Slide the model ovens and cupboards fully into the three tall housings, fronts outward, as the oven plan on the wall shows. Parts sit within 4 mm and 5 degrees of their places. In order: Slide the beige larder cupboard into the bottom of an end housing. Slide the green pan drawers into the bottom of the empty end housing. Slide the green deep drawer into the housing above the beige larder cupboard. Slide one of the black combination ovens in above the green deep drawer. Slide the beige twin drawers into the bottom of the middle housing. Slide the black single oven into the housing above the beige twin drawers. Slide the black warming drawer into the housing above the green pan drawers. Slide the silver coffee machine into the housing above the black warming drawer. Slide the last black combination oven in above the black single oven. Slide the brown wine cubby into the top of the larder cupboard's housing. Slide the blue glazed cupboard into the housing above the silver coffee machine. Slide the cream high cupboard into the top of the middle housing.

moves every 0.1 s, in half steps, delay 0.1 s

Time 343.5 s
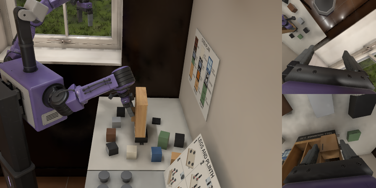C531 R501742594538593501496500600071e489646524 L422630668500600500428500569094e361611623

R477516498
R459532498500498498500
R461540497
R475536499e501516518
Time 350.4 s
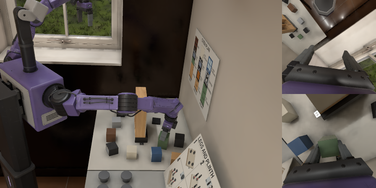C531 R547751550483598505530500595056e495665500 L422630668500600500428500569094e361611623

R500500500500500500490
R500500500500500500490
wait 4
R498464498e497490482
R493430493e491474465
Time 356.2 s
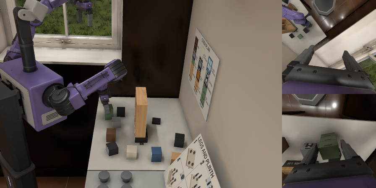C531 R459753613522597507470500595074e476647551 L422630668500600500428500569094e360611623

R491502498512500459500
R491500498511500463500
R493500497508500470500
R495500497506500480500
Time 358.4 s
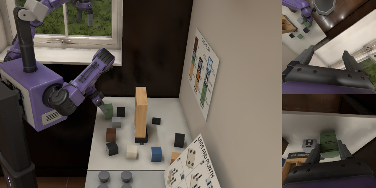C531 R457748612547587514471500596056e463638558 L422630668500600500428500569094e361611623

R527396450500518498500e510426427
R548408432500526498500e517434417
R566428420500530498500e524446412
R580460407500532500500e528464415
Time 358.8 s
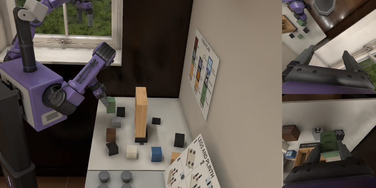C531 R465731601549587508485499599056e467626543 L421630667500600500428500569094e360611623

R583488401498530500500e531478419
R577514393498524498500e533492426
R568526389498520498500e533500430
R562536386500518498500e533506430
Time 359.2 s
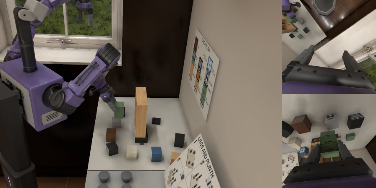C531 R479732583550587500501500600056e473623529 L422630668500600500428500569094e360611623

R558536391500516500500e531510431
R556534408500512500500e529514437
R552526431500508498500e523514449
R535516461
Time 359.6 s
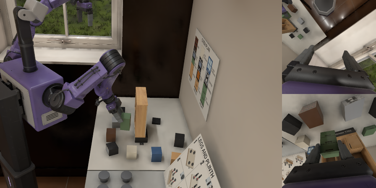C531 R489738566549587496509499600056e478625517 L422630667500600500428500569094e360611623

R515506483498502498500
hold
hold
hold
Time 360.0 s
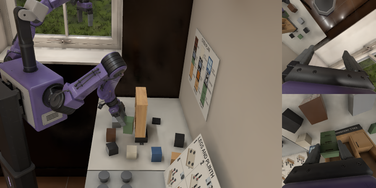C531 R491738564550587495510500600056e479626515 L422630668500600500428500569094e360611623

R510500500500498500500
R520500500500496502500
R525500501500494502500
R519498502502492500500
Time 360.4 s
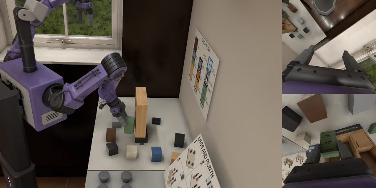C531 R494739564549587496507500600056e480627513 L422630667500600500428500569094e360611623

R517498503502492500500
R516498499500490500500
R524500495500484500500
R531502494500480498500
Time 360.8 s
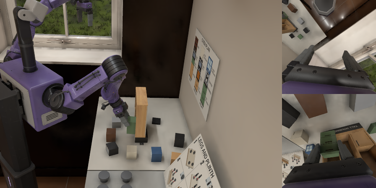C531 R497739563549587500501500600056e481628509 L421630667500600500428500569094e361611623

R534502496
R530502498500494500500
R518500499
hold
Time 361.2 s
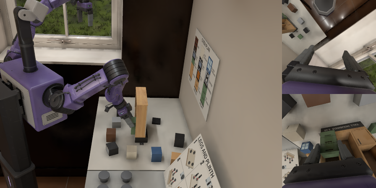C531 R503739563549587503494500600056e482629505 L422630668500600500428500569094e360611623

hold
R500500500500500498500
hold
hold
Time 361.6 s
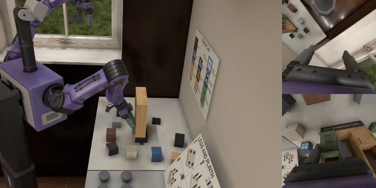C531 R503739563550587503494500600056e482629505 L422630667500600500428500569094e360611623

R498500500500500500515
hold
hold
hold
R496504501e506506497
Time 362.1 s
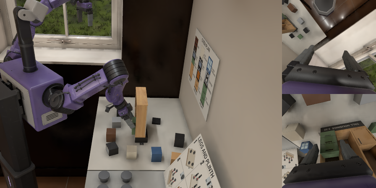C531 R503739563550587503494500600071e482629505 L422630667500600500428500569094e360611623

R477524498
R457548498
R459558498
R475552499500502500500
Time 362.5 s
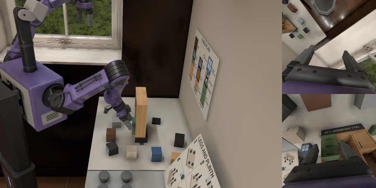C531 R498745563550587503494500600071e484633511 L422630667500600500428500569094e360611622

R492532502
hold
hold
R500500498500500502460
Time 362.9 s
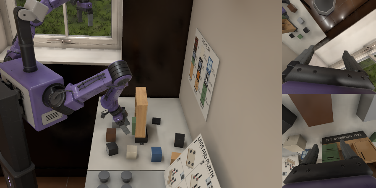C531 R496750563550587502495500600071e486635514 L422630668500600500428500569094e360611623

R500500498500500502460
R500500500500500500463
hold
R502500500
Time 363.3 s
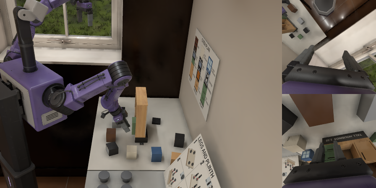C531 R496750563549587502495500600030e486635514 L422630667500600500428500569094e360611623

R512500500
R522498500
R531498502
R533500502
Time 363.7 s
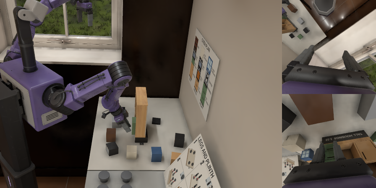C531 R499750563549587502495500600030e486635513 L421630668500600500428500569094e360611623

R529500501
R522500500
hold
hold
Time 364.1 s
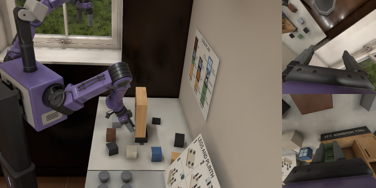C531 R504750563549587502495500600030e486636511 L422630668500600500428500569094e360611623

hold
R502500502
hold
R499500504
R484498521e500502520
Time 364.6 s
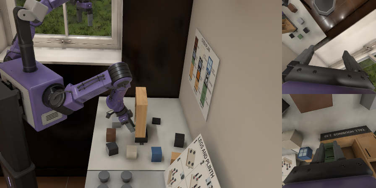C531 R504750563549587502495500600030e486636511 L421630668500600500428500569094e360611623

R464494546e495500546
R452490579
R453488603500500500540
R458492618500498500540
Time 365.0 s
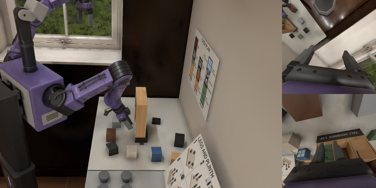C531 R498749572550587502495500600030e484635523 L422630667500600500428500569094e361611623

R465496623500498500532e476518596
R475502625e477528590
R485506623e477538584
R501508622e478546578
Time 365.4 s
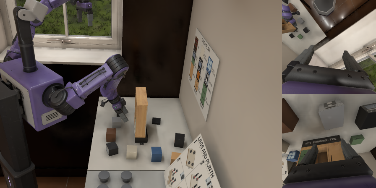C531 R492749595550587502495501600076e479640541 L421630668500600500428500569094e360611622

R519510621e482552567
R546514611e490562555
R566518597e494566544
R570526576e498568533
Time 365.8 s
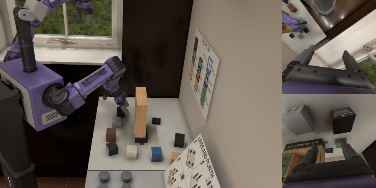C531 R496751616549587502495501600076e476651552 L421630668500600500428500569094e360611622

R559530554
R538524529
hold
hold
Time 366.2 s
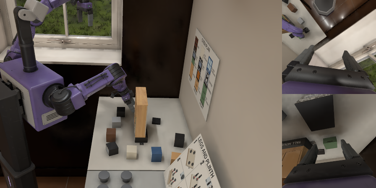C531 R505756626549587502495500600076e476659556 L422630668500600500428500569094e360611622

hold
hold
R502500500
hold
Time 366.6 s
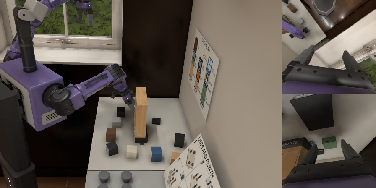C531 R505756626550587503495500600076e476659556 L421630667500600500428500569094e360611623

R506512501
R518532501
R529548501
R533552502
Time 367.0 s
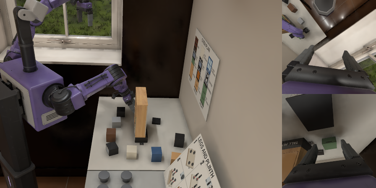C531 R507759626550587502495500600076e476663557 L421630667500600500428500569094e360611623

R525542501
R515524501
R504508499502500498500
hold
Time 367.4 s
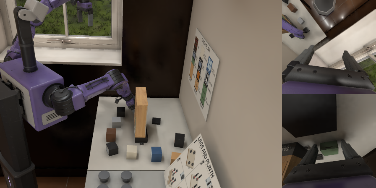C531 R512766626550587502495500600076e476668558 L422630668500600500428500569094e360611623

R498498500500500500460
R500498500500500500460
R500500500500500500460
R500500500500500500490e503502495
